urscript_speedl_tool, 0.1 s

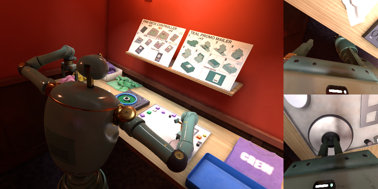R 327 780 797, 0 100 0, 70 0 71, 18. L -480 627 1255, -1 100 0, 91 1 -42, 110. Base. Camera 826, 5 49 87, 99 -11 0

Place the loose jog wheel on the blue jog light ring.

speedl(in_tool([0.002, 0.003, 0.019, 0.00, 0.00, 0.00]), a=5) # right
rq_move(212) # right
speedl(in_tool([0.000, 0.000, 0.000, 0.00, 0.00, 0.00]), a=5) # left
rq_move(0) # left
set_base([0.000, 0.000, 0.00])
